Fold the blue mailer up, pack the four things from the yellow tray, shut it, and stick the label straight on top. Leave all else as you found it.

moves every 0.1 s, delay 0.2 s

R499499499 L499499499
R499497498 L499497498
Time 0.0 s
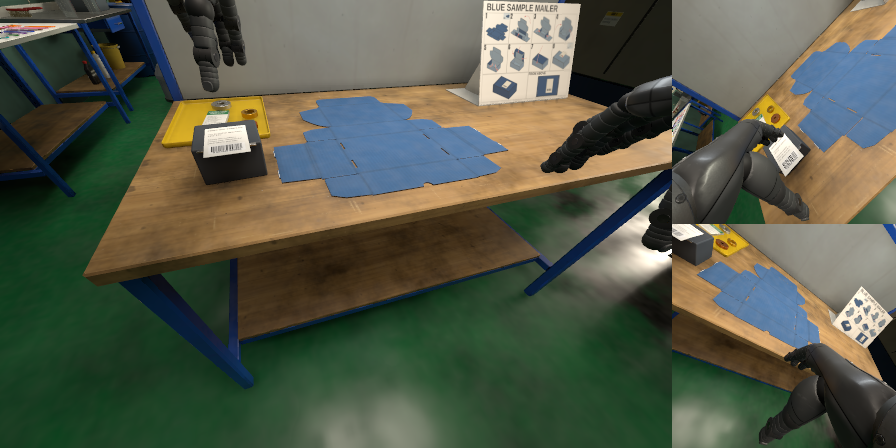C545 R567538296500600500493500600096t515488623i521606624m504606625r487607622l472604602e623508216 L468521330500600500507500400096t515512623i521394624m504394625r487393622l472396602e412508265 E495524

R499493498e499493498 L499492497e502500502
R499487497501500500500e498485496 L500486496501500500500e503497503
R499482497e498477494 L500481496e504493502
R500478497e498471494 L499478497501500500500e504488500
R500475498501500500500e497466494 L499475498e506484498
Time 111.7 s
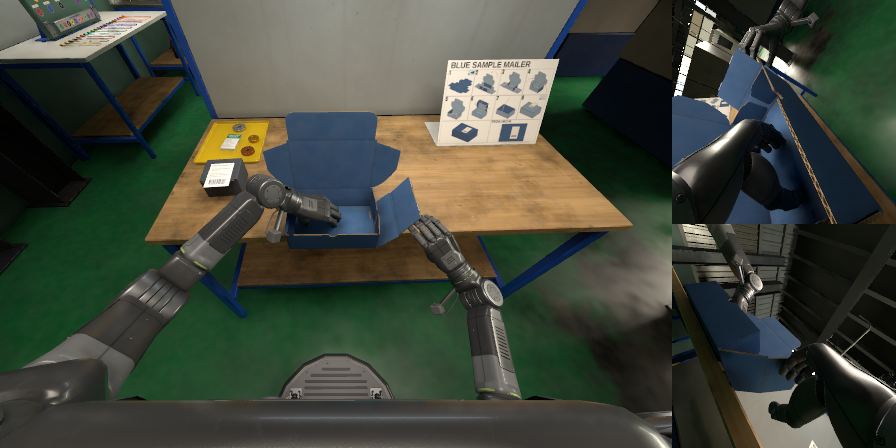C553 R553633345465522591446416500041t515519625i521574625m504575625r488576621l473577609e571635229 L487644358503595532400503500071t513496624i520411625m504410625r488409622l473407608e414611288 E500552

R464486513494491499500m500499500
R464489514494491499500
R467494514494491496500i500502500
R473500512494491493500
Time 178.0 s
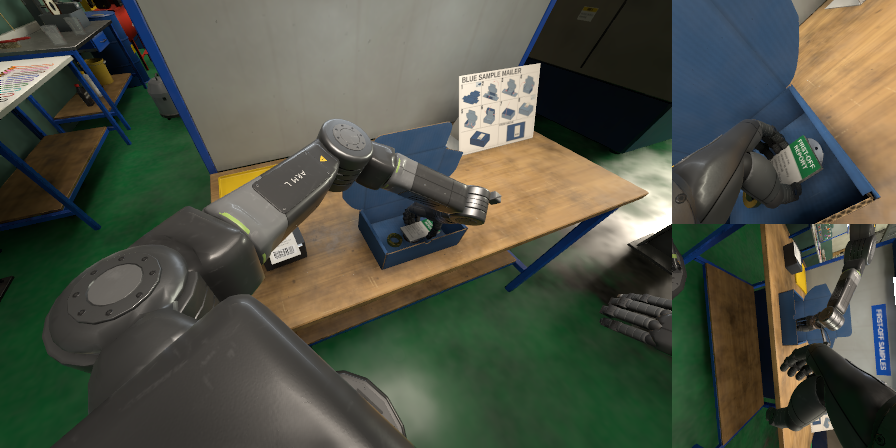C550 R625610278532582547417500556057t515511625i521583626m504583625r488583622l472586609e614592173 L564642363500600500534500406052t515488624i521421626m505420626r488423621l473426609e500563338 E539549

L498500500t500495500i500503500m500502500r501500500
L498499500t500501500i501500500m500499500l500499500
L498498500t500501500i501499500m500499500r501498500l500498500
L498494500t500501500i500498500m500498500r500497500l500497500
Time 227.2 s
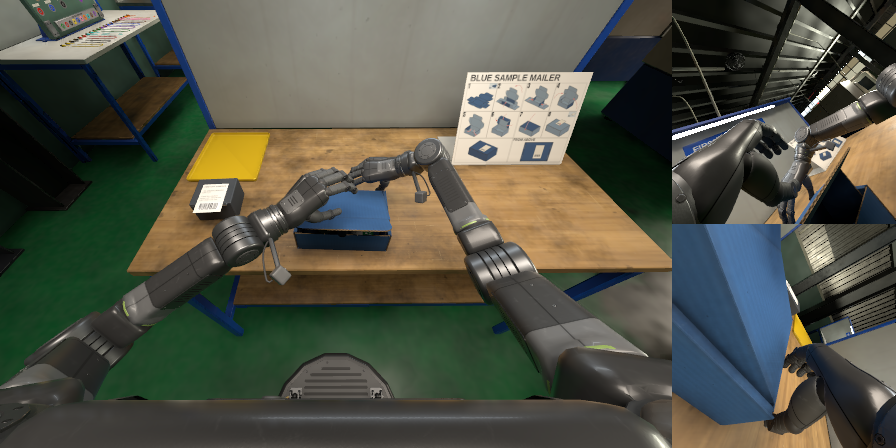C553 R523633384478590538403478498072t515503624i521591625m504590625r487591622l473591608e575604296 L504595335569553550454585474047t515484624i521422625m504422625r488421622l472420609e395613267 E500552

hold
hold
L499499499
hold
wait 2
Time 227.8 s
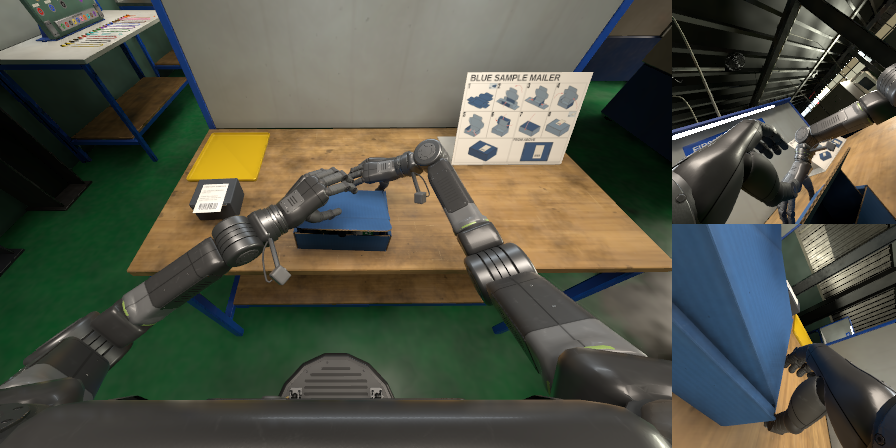C553 R523633384478590538403478498072t515503624i521591625m504590625r487591622l473591608e575604296 L504595335569553550454585474047t515484624i521422625m504422625r488421622l472420609e395613267 E500552

R502500496 L501509495
R503502494 L501519490
R503502494500501500500 L501528487
R501500496 L500529487
L500531488
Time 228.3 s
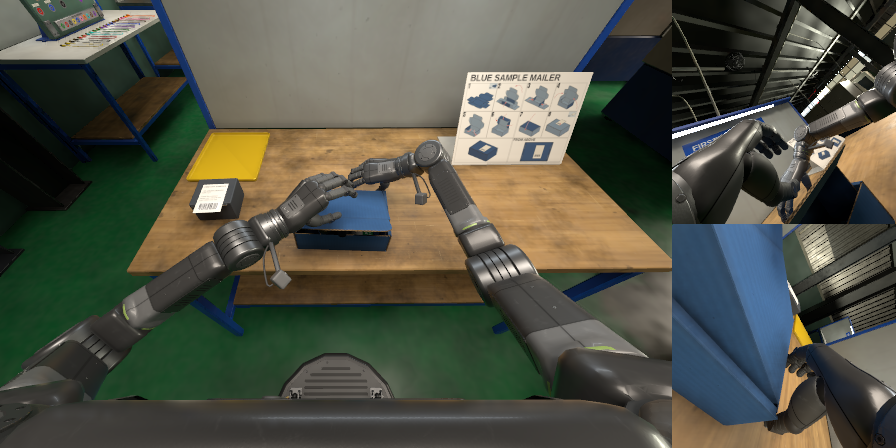C553 R524634383479590538403478498072t515503624i521591625m504590625r487591622l473591608e576605295 L504599333569553550454585474047t515484624i521422625m504422625r488421622l472420609e395614264 E500552

R500499498 L500530489t501501501
Ri500499500 L500528491
R500499498 L500526494t501502501
L500523497
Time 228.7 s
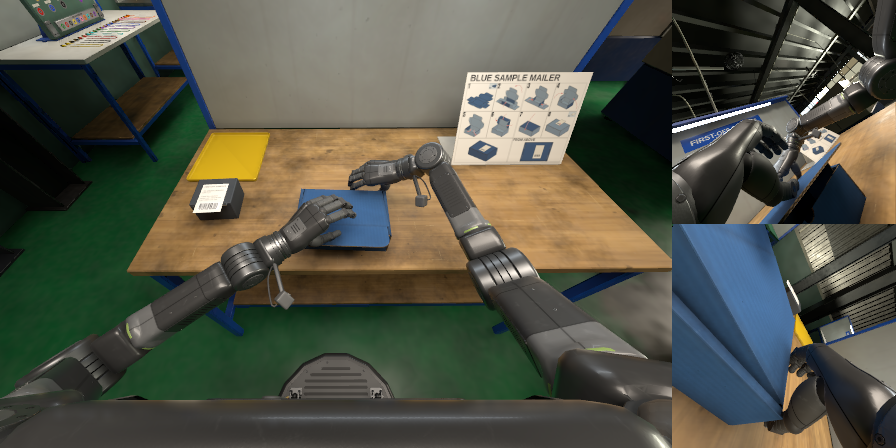C553 R524634382479590538403478499072t515503624i521591625m504590625r487591622l473591608e576606294 L504610329569553550454585474046t514483624i521422625m504422625r488421622l472420609e395617258 E500552

L500522499t501503500
L500520502
L501519506
L501514512t501505500
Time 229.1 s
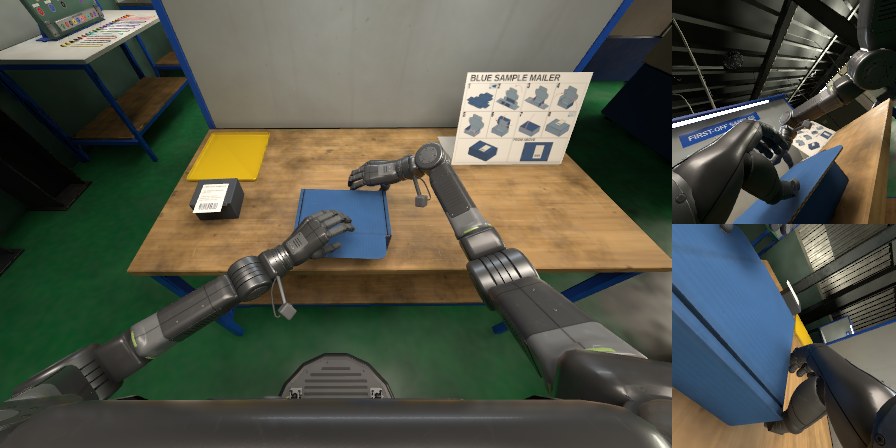C553 R524634382479590538403478499071t515503624i521590625m504590625r487591622l473591608e576606294 L504620328569552550454585474045t515482625i521422625m504422625r488421622l472420609e395617255 E500552

L502508516t501507500
L502497515
Rt501500500i501501500 L502487513t497508501
L502481511t494507501
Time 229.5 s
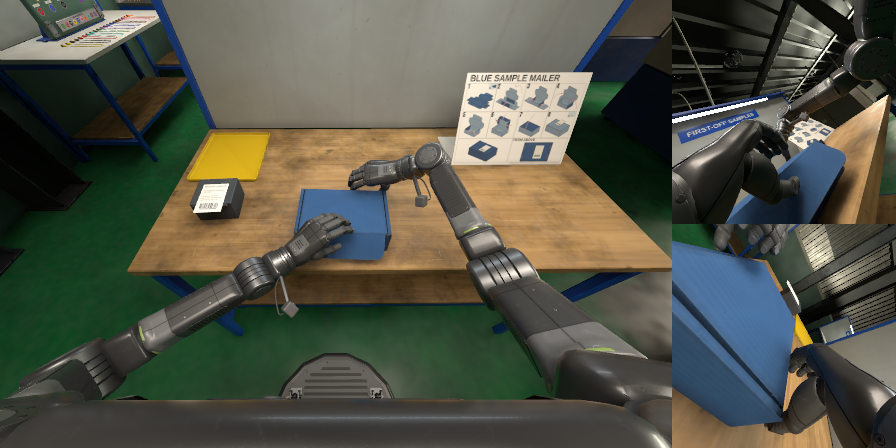C553 R524634382479590538403478499071t514503624i520589625m504590625r487591622l473591608e577606294 L504625331569553550454585474044t518481624i521422625m504422625r488421622l472420609e395617258 E500552

Ri502502500 L501477510t492503500
L500476508t490500500
Rt501500501 L500477508t491499500
Rt501500501 L500476507t496498500
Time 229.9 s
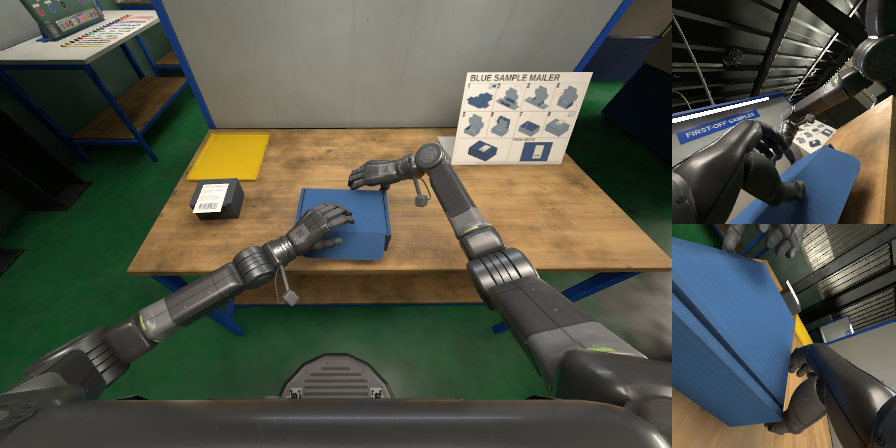C553 R524634382479590538403478499071t514503624i520590625m504590625r487591622l473591608e576606294 L504621334569553549454585474051t521488625i521422625m504422625r488421622l472420609e395615262 E500552

L501478506t501497500
L500485504t503497500
Rt500501500i500498500m500499500 L500493501
Rt500507500i500495500m500498500
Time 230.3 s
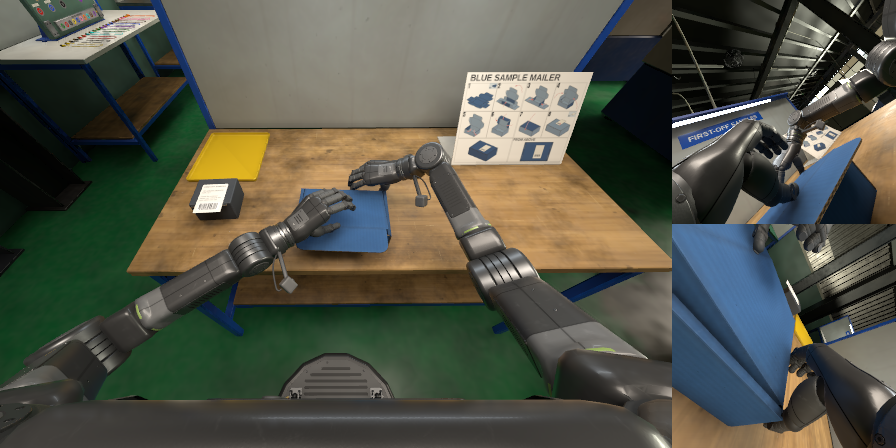C553 R524634382479590538403477499072t515503625i521590625m504590625r487591622l473591608e576606294 L504611338569553550454585474049t512486625i521422625m504422625r488421622l472420609e395613266 E500552

Rt500513500i500493500m500496500
Rt500512500
R504493504t500506500i500498501m500499500r500501500l500502499 L500489496501500499500
R510482512500500501500t500492500i500506501m500506500r500505500l499505498 L499471490502500497500
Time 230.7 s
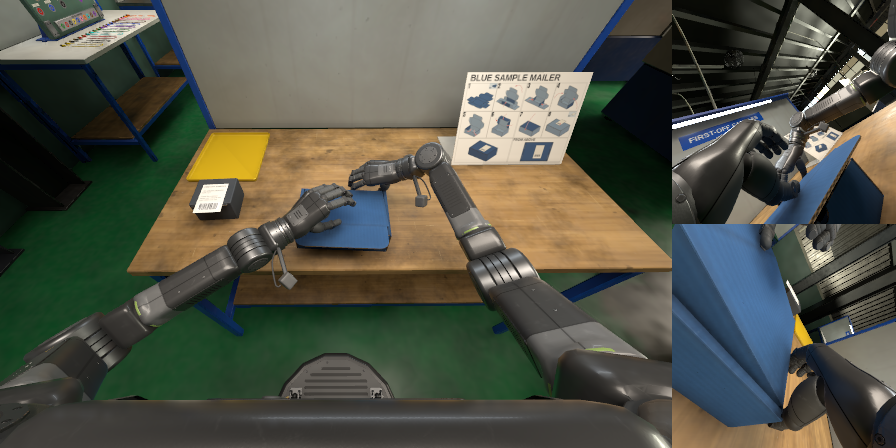C553 R524634382479590538403477499063t515509625i521586625m504588625r487591622l473591608e576606294 L504610338569553550454585474048t514485625i521422625m504422625r488421622l472420609e395613266 E500552

R518472516498501505500t499480500i500513500m500513500r500509500l500507497 L496463477504499494500
R526469510494503510500t500479499i500515499m500513500r500509500l499509496 L493471462506497491500
R531471502491505514500r500506500l499507497 L491487454507496490500
R533474495490506516500t500494499 L492498455508496490500
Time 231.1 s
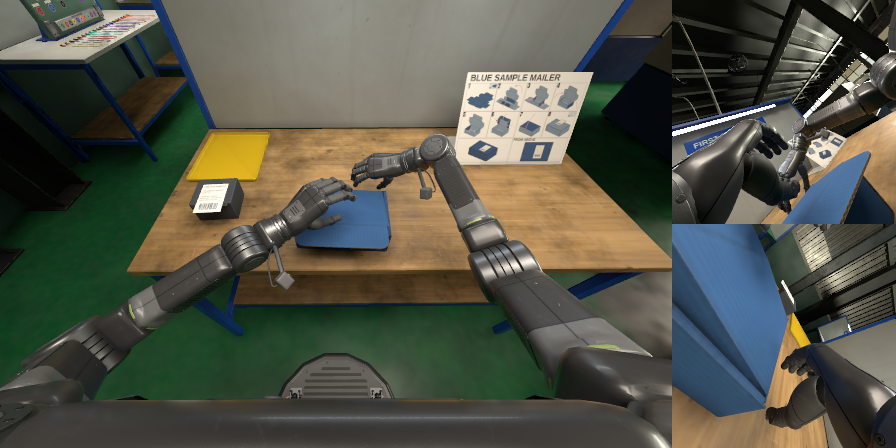C553 R526630385478590537403477499063t515511625i521588626m504590625r487594622l473593608e577602297 L504603336570550551456586476048t514485625i521422625m504422625r488421622l472420609e395614264 E500552

R532479491490506517500 L493509464508497491500
R531484489489505516500 L495522474507497492500
R528488486489505516500 L497527486506497493500
R525491484489505516500 L499524497504498494500
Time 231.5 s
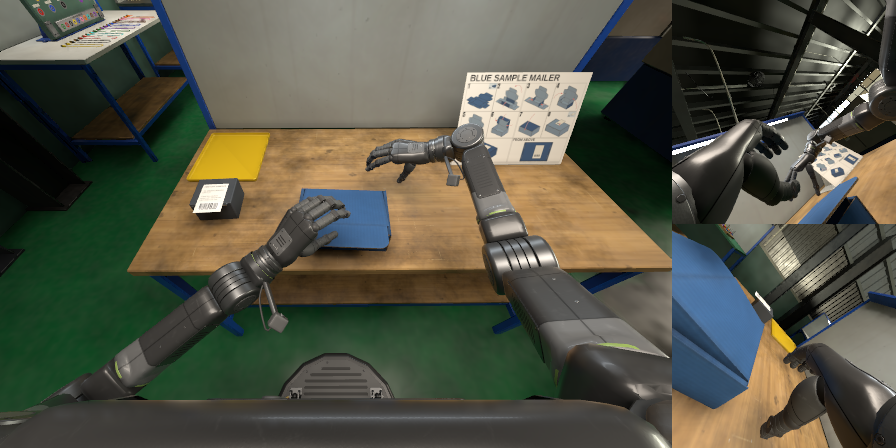C553 R538619385461588528410457510093t515492624i521601625m504601625r487601622l472601604e582599297 L500599319573534559470594483047t514484625i521422625m504422625r488421622l472420609e397622243 E500552

R521494483490506516500 L501516510503499495500
R518496482490506516500 L503509521503499497500
R514498481489505516500 L504503527502499498500
R512500481489505517500 L503498527
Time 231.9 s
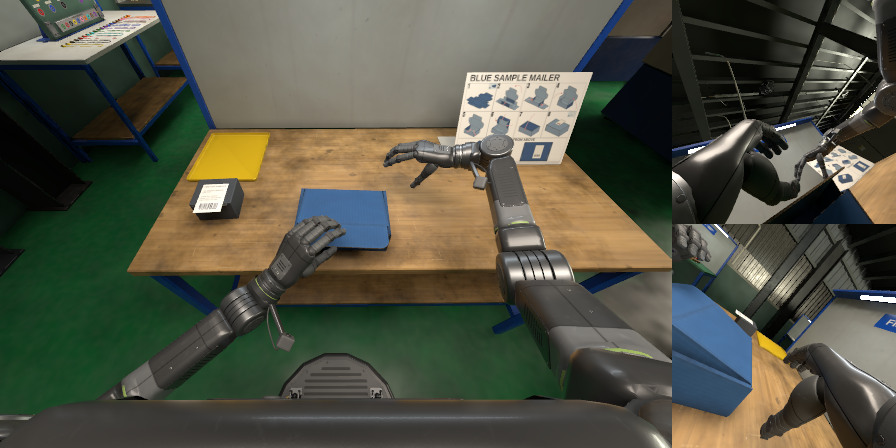C553 R548614379444580519423440524093t515492624i521601625m504601625r487601622l472601604e587602292 L499607317574524563479597488047t514484625i521422625m504422625r488421622l472420609e399624236 E500552

R509500481489505517500 L502493521500500499500
R505502481489505516500 L501487514
R502501482490505516500 L501482508
R500502482490505516500 L500480505
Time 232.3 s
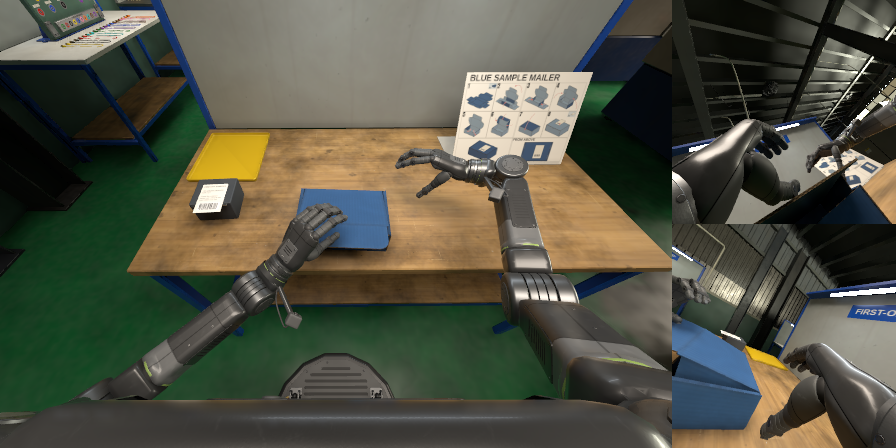C553 R552614371428568514440429538093t515492624i521601625m504601625r487601622l472601604e589609284 L501607327574521564481598490047t515484625i521422625m504422625r488421622l472420609e402625244 E500552

R498502481489506517500 L499480505
R495503482489506516500 L499482506
R492504481489505516500 L500483507
R490504482490505516500 L500484507
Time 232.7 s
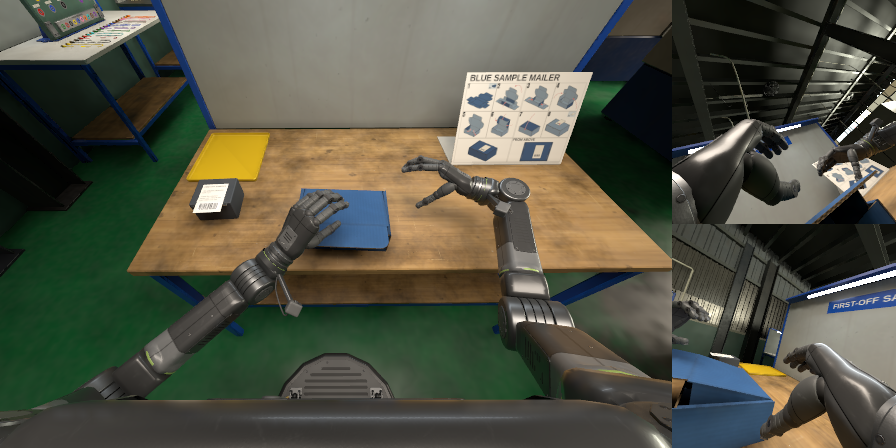C553 R552614364416553511460425552093t515492624i521601625m504601625r487601622l472601604e588617275 L501601330574521564481598490047t515484625i521422625m504422625r488421622l472420609e403625248 E500552

R488504482490505517500 L500484507
R485503483490505517500 L500483509
R480503484489505517500 L500481511
R475503485489506516500 L500480514
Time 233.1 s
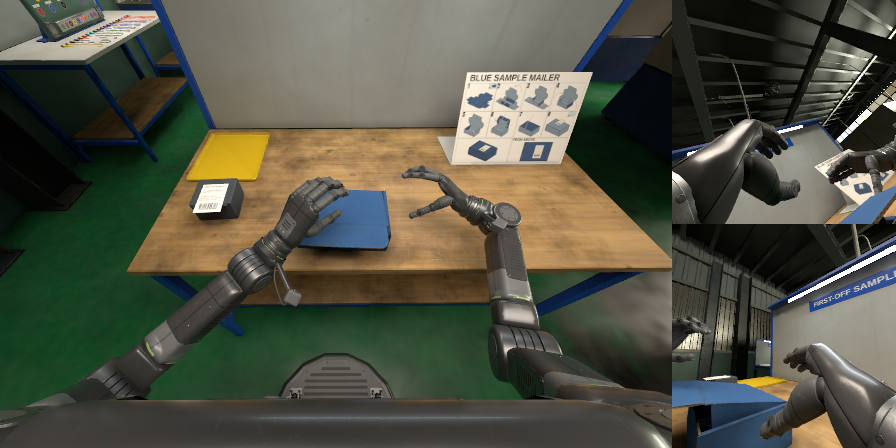C553 R549615358408537511478426563093t515492624i521601625m504601625r487601622l472601604e583626264 L501595333574521564481598490047t515484625i521422625m504422625r488421622l472420609e403624252 E500552

R478503488492505513500 L500483512
R488501494496502507500 L499490506
hold
R500499500
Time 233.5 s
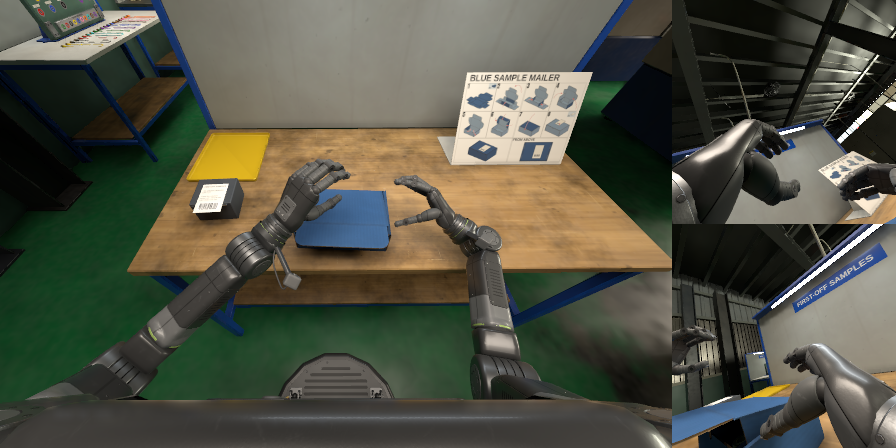C553 R540616352402516515501434575093t515492624i521601625m504601625r487601622l472601604e573632253 L502587338574521564481598490047t515484625i521422625m504422625r488421622l472420609e404623258 E500552

R500499500500500500500
hold
hold
L500500501
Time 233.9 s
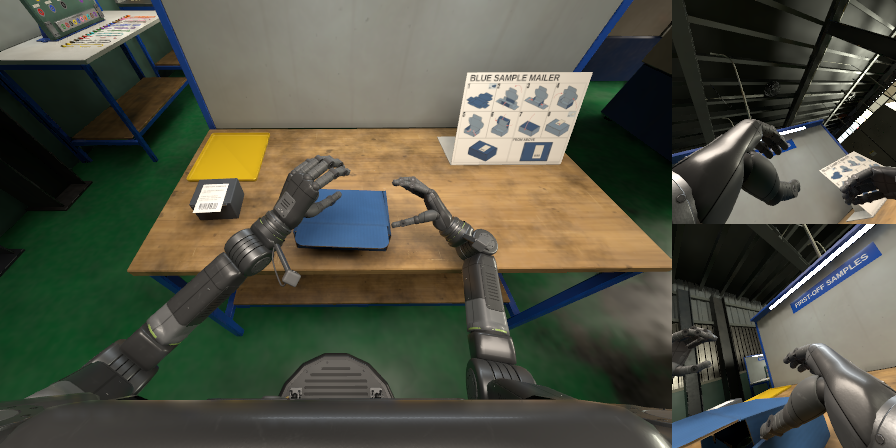C553 R539616351402514515502434575093t515492624i521601625m504601625r487601622l472601604e572633253 L501587338574521564481598490047t515484625i521422625m504422625r488421622l472420609e404623258 E500552

R499500500
L500500501
hold
R500499500
hold
L499501496
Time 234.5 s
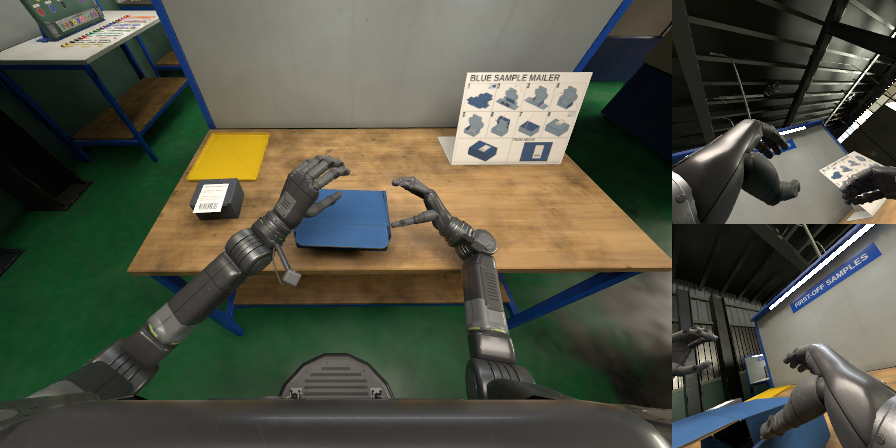C553 R539616352402514515502434575093t515492624i521601625m504601625r487601622l472601604e572633253 L502587339574521564481598490047t515484625i521422625m504422625r488421622l472420609e405623258 E500552

L497510480
L494520461
L493526450
L493528449501499500500
L495536460
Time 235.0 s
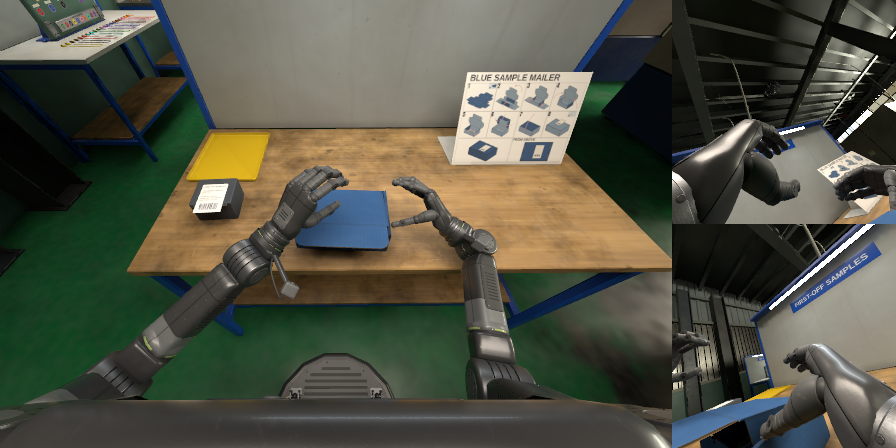C553 R539616351402514515502435576093t515492624i521601625m504601625r487601622l472601604e572633252 L500591331574521564481598490047t515484625i521422625m504422625r488421622l472420609e403624251 E500552

L496544473500500500500
L498548489
L500544502
L504529519
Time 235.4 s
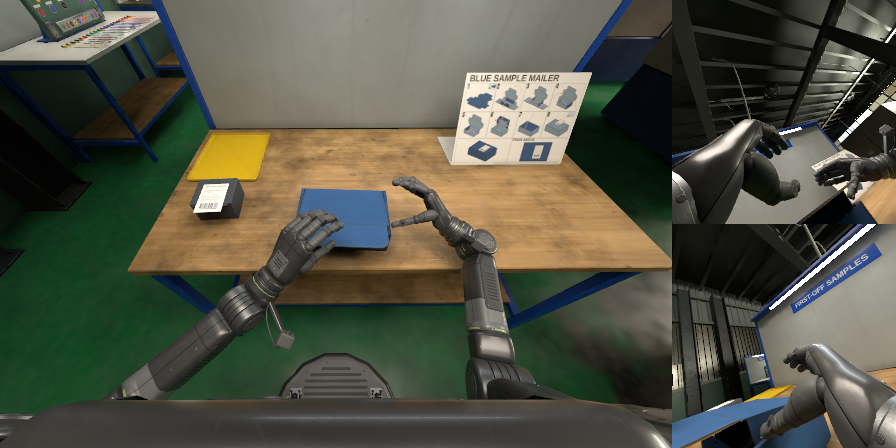C553 R539616352402514515502434575093t515492624i521601625m504601625r487601622l472601604e572633253 L498604316573520565481598491047t515484625i521422625m504422625r488421622l472420609e400624234 E500552

L508512531
L508495533
L506484527
L502474517
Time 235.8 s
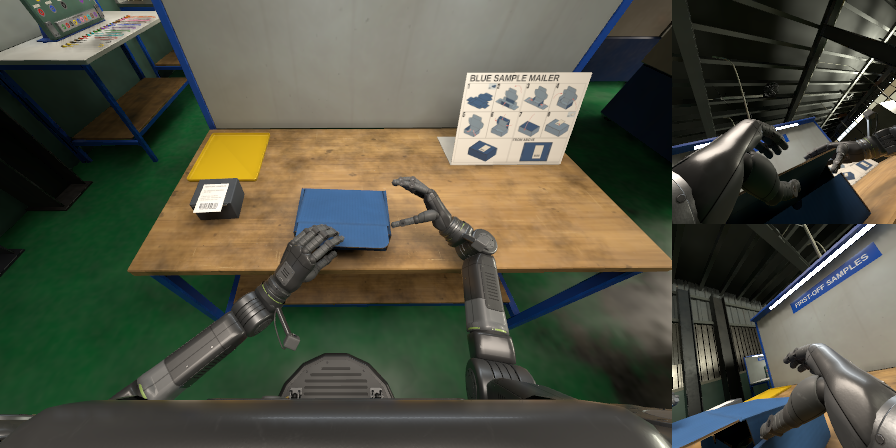C553 R539616352402514515502434575093t515492624i521601625m504601625r487601622l472601604e572633253 L499617321574520565481598491047t515484625i521422625m504422625r488421622l472420609e402626237 E500552

L501467510
L500462509
L500461512
L500463516
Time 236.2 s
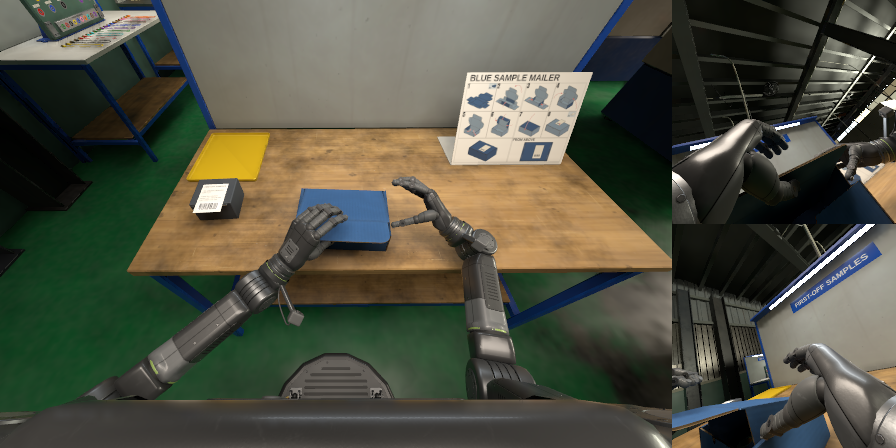C553 R539616352402514515502434575093t515492624i521601625m504601625r487601622l472601604e572633253 L501608328574521564481598490047t515484625i521422625m504422625r488421622l472420609e403626245 E500552

R500500501 L501467517
L501470518
R500499501 L501473517
L500482511
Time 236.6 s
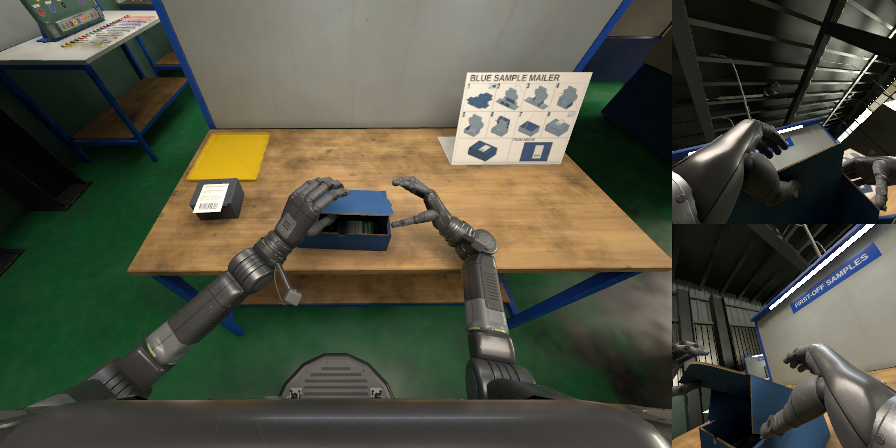C553 R539616352402514515502434575093t515492624i521601625m504601625r487601622l472601604e572633253 L501594334574521564481598490047t515485625i521422625m504422625r488421622l472420609e404625252 E500552

hold
Lt501499499
hold
L500499500
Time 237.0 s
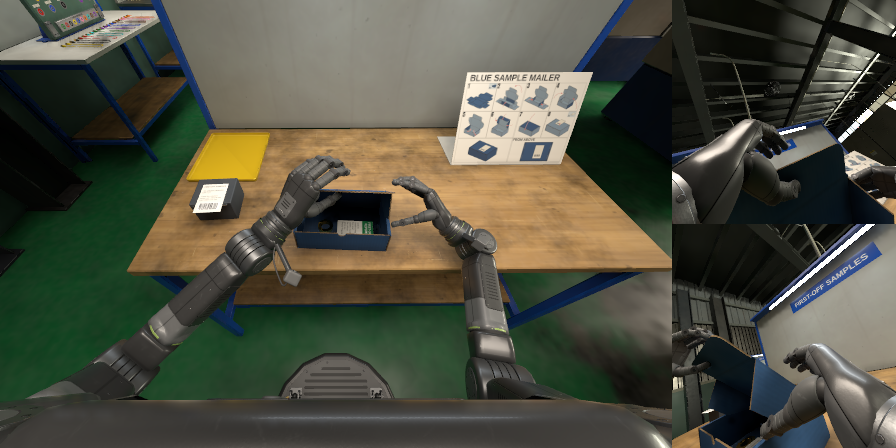C553 R539616352402514515502434576093t515492624i521601625m504601625r487601622l472601604e572633253 L502587339574521564481598490048t515485625i521422625m504422625r488421622l472420609e405623258 E500552

R495500500e504500499
R488501499500499500500e506500497
R482502499e503500497 Lt499500501
R481501500e497501499
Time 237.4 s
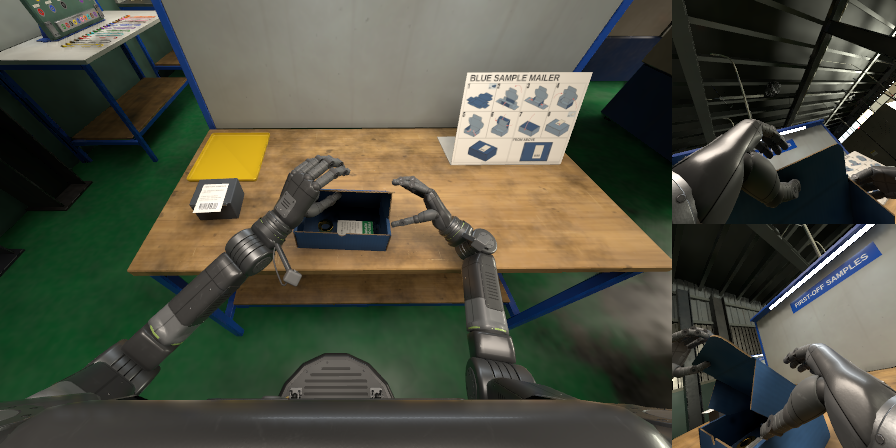C553 R539616352402514515502434575093t515492624i521601625m504601625r487601622l472601604e573633253 L502587339574521564481598490047t516484624i521422625m504422625r488421622l472420609e405623258 E500552

R485500501 L499503497
R492501501 L498511491
R498502500 L497515484
R500503500 L497515477
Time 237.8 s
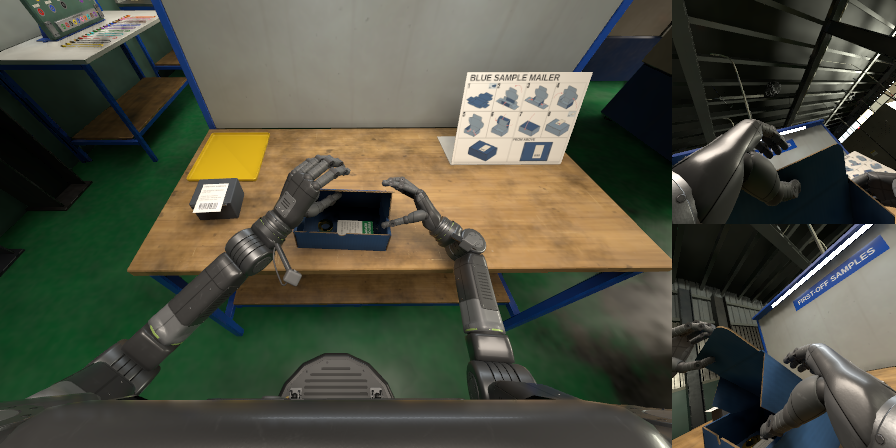C553 R532617352402514514501435576093t515492624i521601625m504601625r487601622l472601604e572633252 L501587338574521564481598490048t515485625i521422625m504422625r488421622l472420609e405624258 E500552

L496509471
L495502465499500501500
L496485472496501505500
L501465488493503509500
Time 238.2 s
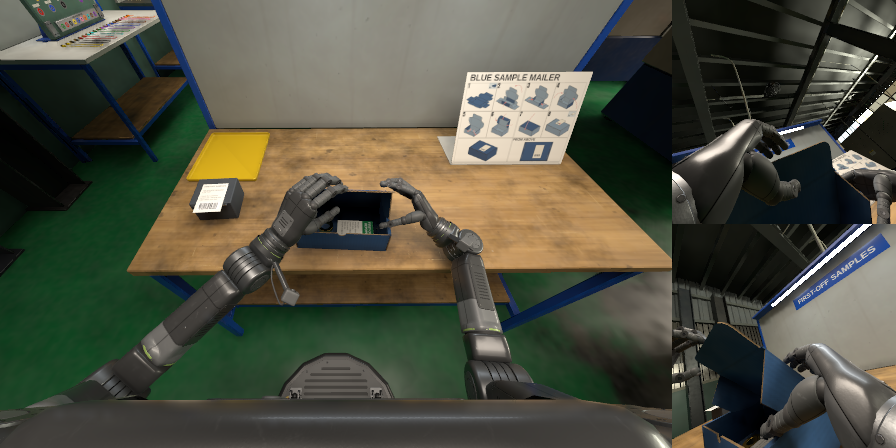C553 R532618352402514514501434576093t515492624i521601625m504601625r487601622l472601604e572633253 L500592330574521564481598490047t515484625i521422625m504422625r488421622l472420609e403625249 E500552

R500500500 L506457509490505512500
L510466529489506514500
L511486536490505514500e491467566
L508507531492504511500e493473542
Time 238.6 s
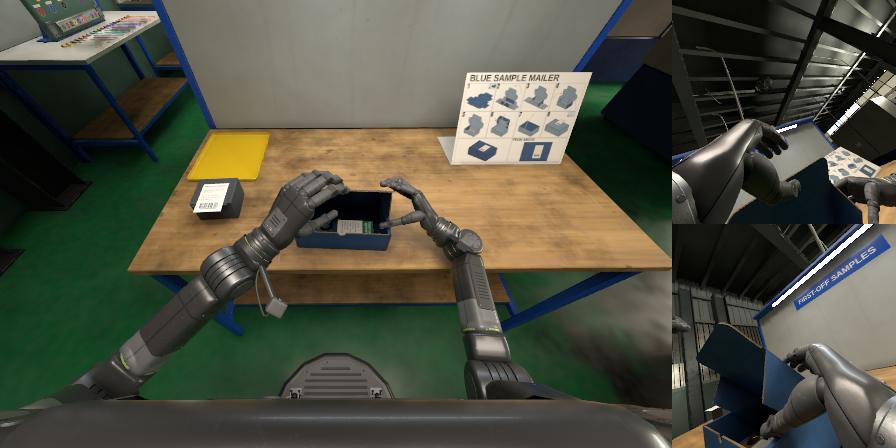C553 R532617352402514514501434575093t515492624i521601625m504601625r487601622l472601604e572633253 L500585324573530561473595485047t515484625i521422625m504422625r488421622l472420609e400622253 E500552

L505521518494503507500e494484518
L503525508496502504500
L501523501498501503500
L500520497
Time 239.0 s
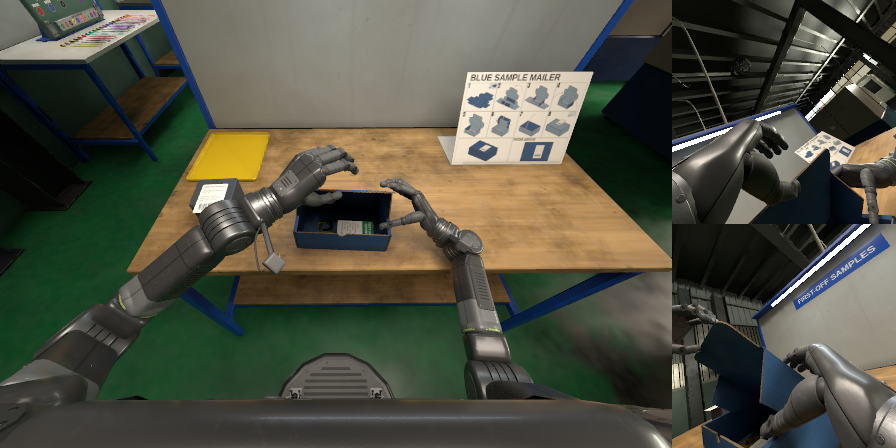C553 R532618352402514514501435576093t515492624i521601625m504601625r487601622l472601604e572633252 L504584335570550551456586475047t515484625i521422625m504422625r488421622l472420609e397612270 E500552

L500518495
L500518496
L500518499
L500519502
